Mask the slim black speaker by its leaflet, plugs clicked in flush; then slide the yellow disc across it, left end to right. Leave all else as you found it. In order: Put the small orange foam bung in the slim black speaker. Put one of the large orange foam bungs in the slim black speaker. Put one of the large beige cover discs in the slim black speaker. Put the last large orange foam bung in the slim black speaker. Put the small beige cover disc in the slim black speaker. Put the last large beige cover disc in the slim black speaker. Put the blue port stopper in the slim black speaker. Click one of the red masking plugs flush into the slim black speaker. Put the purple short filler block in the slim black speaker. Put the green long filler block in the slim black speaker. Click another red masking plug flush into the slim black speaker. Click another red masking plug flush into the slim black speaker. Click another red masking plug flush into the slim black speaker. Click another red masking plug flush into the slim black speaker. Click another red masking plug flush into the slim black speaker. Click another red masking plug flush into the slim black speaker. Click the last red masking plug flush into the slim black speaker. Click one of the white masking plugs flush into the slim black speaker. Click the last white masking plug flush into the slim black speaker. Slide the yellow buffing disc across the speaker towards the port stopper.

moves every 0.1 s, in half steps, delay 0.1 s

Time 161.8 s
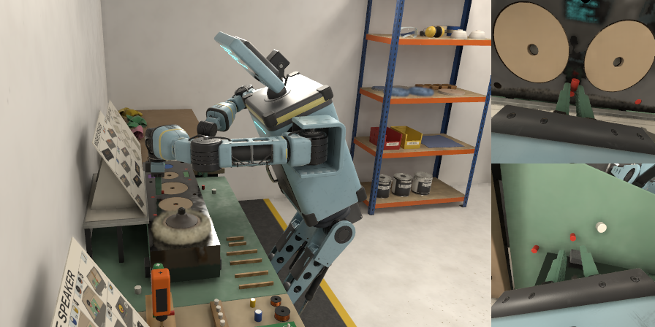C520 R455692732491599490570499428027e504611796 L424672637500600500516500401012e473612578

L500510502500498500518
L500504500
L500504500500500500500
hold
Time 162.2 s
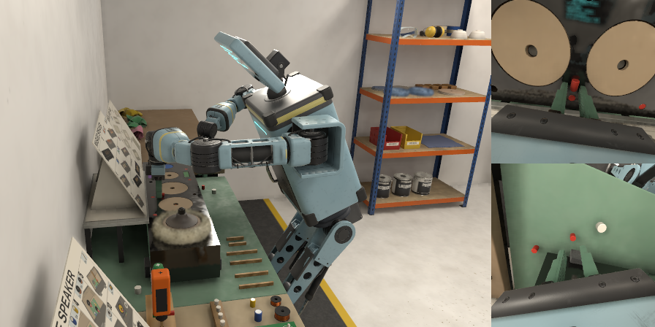C520 R456692732491599490570499428027e504611796 L424674637500600500517500401029e473614578

L500494500
L500470500
L500448500500500502500
L502456500499500512500
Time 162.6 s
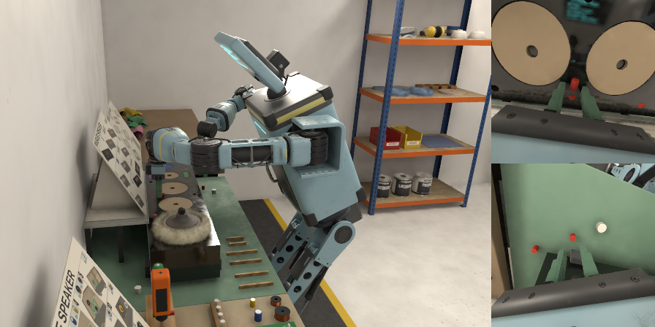C520 R455692732491599490570499428027e504611796 L424672637500600500516500401030e473612578

L503478503496500524500
L504492501495500532500e506478473
L504496501496500536500
L504496501495500538500
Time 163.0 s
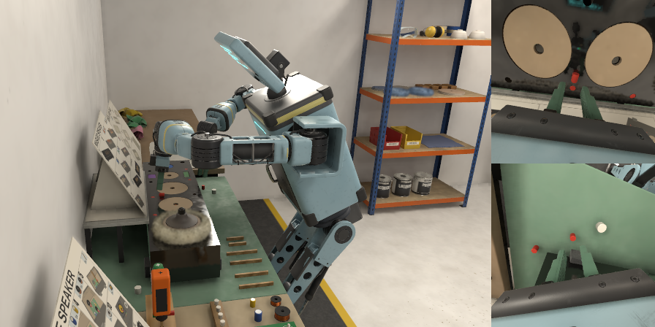C520 R455692732491599490570499428027e504611796 L425666638484599497516500401030e474607574

L506496501496502536500
L506494501493502537500
L506496501493500537500
L505496503495500538500e500490500
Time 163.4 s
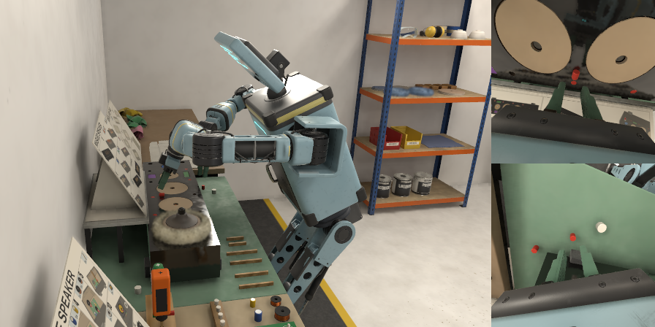C520 R455692732491599490570499428027e504611796 L426665638457590493516500401030e475605570

L506496501496500536500
L506504501495500530500
L506514501496500524500
hold
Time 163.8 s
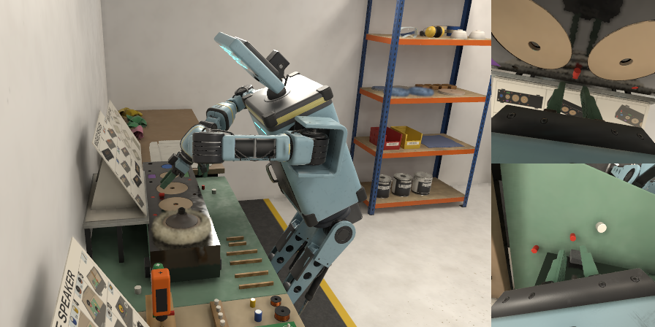C520 R456692732490599490570499428027e504611796 L427665638435575490516500401030e475604570

L502504500499500504500
hold
hold
L497510497
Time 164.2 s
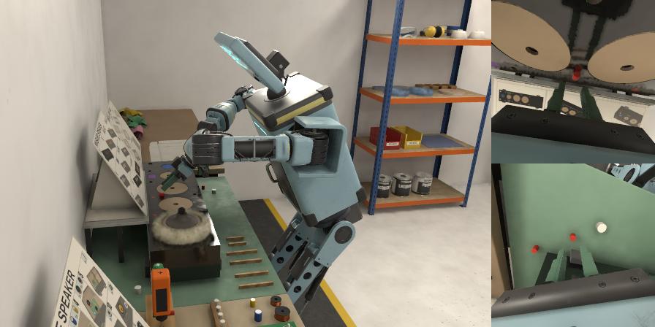C520 R455692732490599490570499428027e504611796 L427666638430571489516500401030e475606571

L495520495
L497528495e499512504
L500530500
L500522500
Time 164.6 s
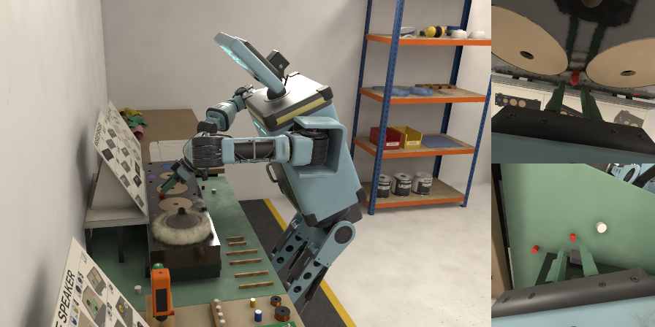C520 R455692732491599490570499428027e504611796 L427670637430571489516500401030e475607571

L500510500
L500504500
hold
hold
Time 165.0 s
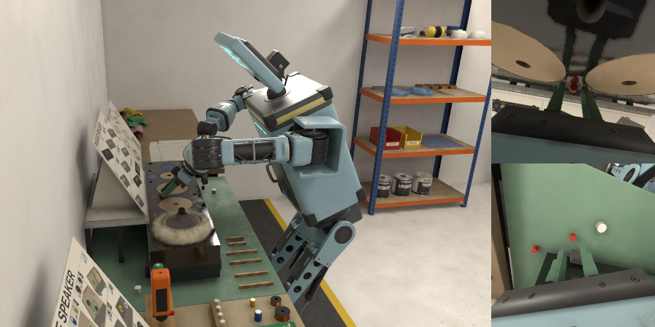C520 R455692732491599490570499428027e504611796 L427673637430571489516500401030e474609571

L500500500500500500470
hold
hold
hold
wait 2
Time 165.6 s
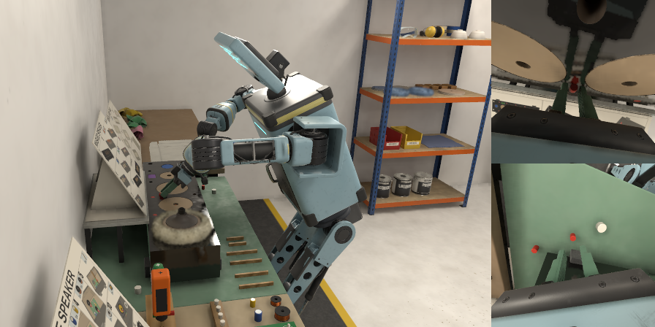C520 R455692732491599490570499428027e504611796 L427673637430571489516500401013e474609571

L500496500
L500476498500500498500
L503458497499500496500
L510462492502500484500
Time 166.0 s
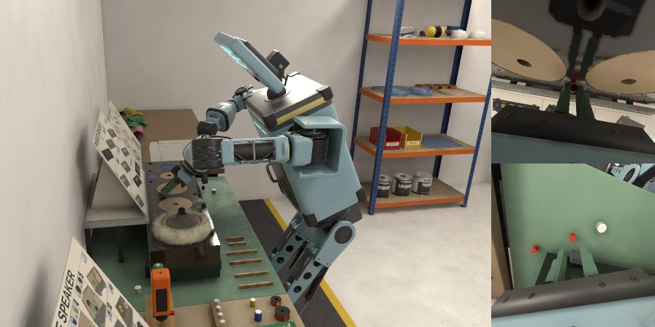C520 R455692732491599490570499428027e504611796 L427671637431571489516500401012e475608571

L520478486504502472500e510474476
L525492483506502466500e510480474
L526500484504502464500
L526506484504502464500
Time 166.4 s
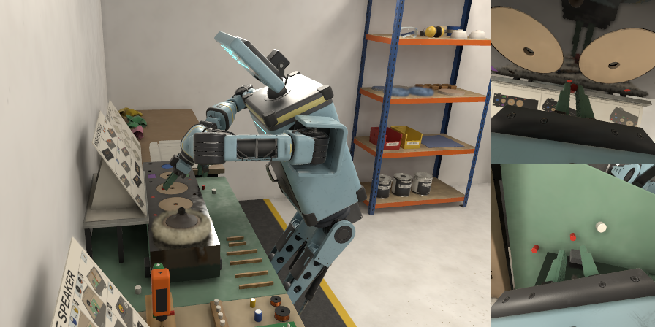C520 R455692732490599490570499428027e503610796 L431665635444582492515500401012e476603566

L526502484504502464500
L527504482504500464500
L527504482504502464500
L527504482504502464500
